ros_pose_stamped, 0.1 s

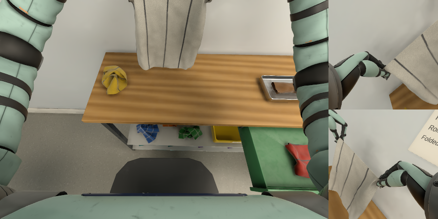R 617 -139 1174, 10 43 -90, 92 31 25, 0, tips 13 36 106, 17 43 106, 2 38 105. L 623 107 1178, 21 -1 -98, -98 2 -21, 0, tips 13 -36 105, 20 -43 106, 3 -37 105. Base. Head 0 55. Camera 127 0 1354, 47 0 -88, 0 -100 0
right_pose: {position: {x: 0.6173, y: -0.1394, z: 1.1741}, orientation: {x: -0.551, y: -0.804, z: -0.209, w: 0.083}}
right_gripper: {position: 0.0000}
right_thumb: {thumb_x: 0.0135, thumb_y: 0.0360, thumb_z: 0.1056}
right_index: {index_x: 0.0172, index_y: 0.0435, index_z: 0.1059}
right_middle: {middle_x: 0.0025, middle_y: 0.0384, middle_z: 0.1049}
left_pose: {position: {x: 0.6232, y: 0.1067, z: 1.1775}, orientation: {x: -0.695, y: 0.711, z: -0.076, w: 0.072}}
left_gripper: {position: 0.0000}
left_thumb: {thumb_x: 0.0125, thumb_y: -0.0365, thumb_z: 0.1054}
left_index: {index_x: 0.0199, index_y: -0.0431, index_z: 0.1058}
left_middle: {middle_x: 0.0030, middle_y: -0.0372, middle_z: 0.1048}
base: {forward: 0.0000, left: 0.0000, turn_left: 0.000}
head: {pan: 0.001, tilt: 0.959}

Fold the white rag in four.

right_pose: {position: {x: 0.6194, y: -0.1414, z: 1.1735}, orientation: {x: -0.551, y: -0.803, z: -0.209, w: 0.082}}
right_gripper: {position: 0.0004}
right_thumb: {thumb_x: 0.0146, thumb_y: 0.0594, thumb_z: 0.0959}
right_index: {index_x: 0.0161, index_y: 0.0264, index_z: 0.0982}
right_middle: {middle_x: 0.0041, middle_y: 0.0332, middle_z: 0.1016}
left_pose: {position: {x: 0.6254, y: 0.1082, z: 1.1768}, orientation: {x: -0.697, y: 0.708, z: -0.056, w: 0.096}}
left_thumb: {thumb_x: 0.0154, thumb_y: -0.0610, thumb_z: 0.0952}
left_index: {index_x: 0.0160, index_y: -0.0278, index_z: 0.0990}
left_middle: {middle_x: 0.0042, middle_y: -0.0315, middle_z: 0.1014}
base: {forward: 0.0000, left: 0.0002, turn_left: 0.000}
head: {pan: -0.001, tilt: 0.959}
